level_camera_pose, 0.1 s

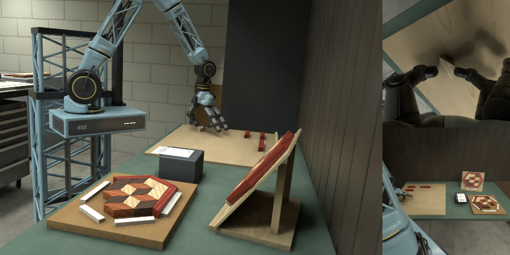R 67 333 1555, 0 100 0, 77 0 -64, 33, tips 0 -30 158, 30 125 157, 0 27 160, -30 124 157. Base. Camera 361, 1 21 98, 100 -6 0
R517583639500600500577500436033t500500500i500500500m500500500r500500500 B500500500

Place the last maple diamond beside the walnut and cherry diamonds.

R517583639500600500577500436031t500502500m500498500
